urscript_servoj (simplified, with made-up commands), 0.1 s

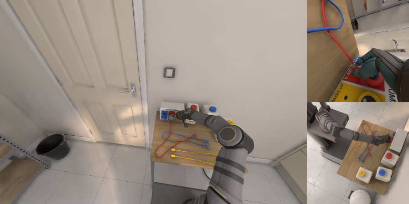R joints 32 58 45 82 11 28 -121, 622 96 46, 52 1 -86, -1 100 0, 3, tips 14 28 104, 14 49 106, 6 38 53. Torso joints 514. Base. Camera 25 170 698, 78 10 -62, 13 -99 0
servoj([0.5514, 1.0162, 0.7940, 1.4305, 0.1886, 0.4866, -2.1043])
rq_move(246)
set_thumb([0.014, 0.028, 0.104])
set_index([0.014, 0.049, 0.106])
set_middle([0.006, 0.038, 0.053])
set_torso([0.514])
set_base([0.000, 0.000, 0.0000])

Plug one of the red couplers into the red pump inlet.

servoj([0.5434, 1.0297, 0.7888, 1.4059, 0.1852, 0.4947, -2.1057])
rq_move(255)
set_thumb([0.016, 0.052, 0.094])
set_index([0.018, 0.024, 0.094])
